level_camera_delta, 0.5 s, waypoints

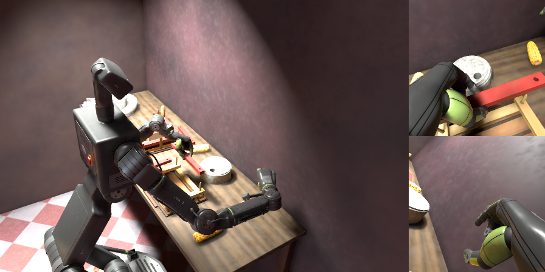R 300 995 1216, 6 73 68, -7 -68 73, 30, tips 15 16 124, 15 78 126, 6 43 74, -10 41 66, -22 39 60. L -39 994 1378, 27 87 -41, -84 0 -54, 11, tips 15 -29 124, 15 -65 126, 7 -45 63, -10 -43 56, -21 -40 52. Base. Camera 1175, 3 53 84, 100 -5 0

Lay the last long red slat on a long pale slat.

R500500500500500500501t500500500i500500500m500500500r500500500l500500500 L505549498501500501489t501488497i502512497m500500500r500500499l501500500 B500500500
